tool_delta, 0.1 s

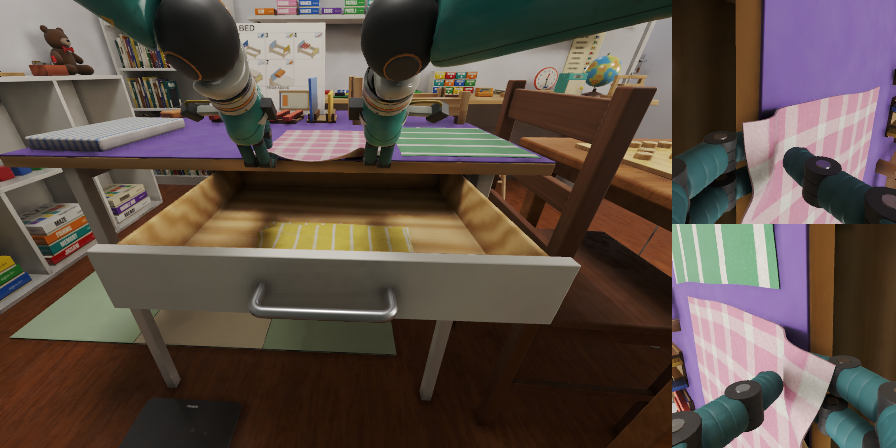R 68 116 489, 4 62 79, -2 79 -62, 4, tips 0 -9 146, 12 15 146, -12 9 147. L -123 116 498, 2 62 79, 2 -79 62, 8, tips 0 8 145, 12 -17 147, -12 -17 147. Base. Head 3 29. Camera 918, 0 48 88, 100 0 0

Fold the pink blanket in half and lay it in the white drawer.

R500500500500500500496t500505500i500500500m500495500 L500500501500500500496t500495500i500499500m500500500 B500500500 E500499
